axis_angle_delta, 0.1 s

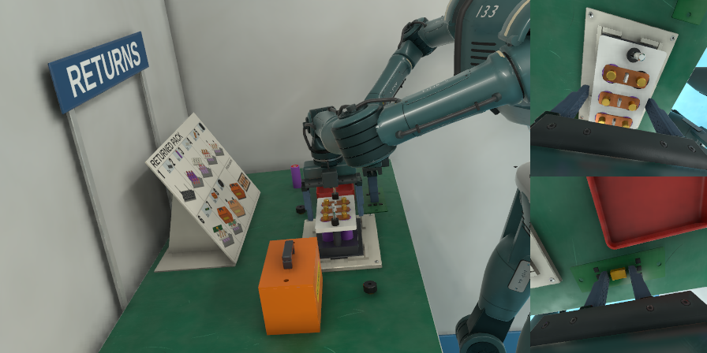R 320 -318 17, 0 0 -100, 1 -100 0, 36. L 415 -91 78, -1 -1 -100, -100 1 1, 100. Base. Camera 366 1053 593, 16 -93 -34, -98 -11 -15

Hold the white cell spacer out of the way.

right position: 0.0 0.0 0.0; rotation: 0.95 0.29 0.09 0.1
left position: 0.0 0.0 0.0; gripper: 7.8
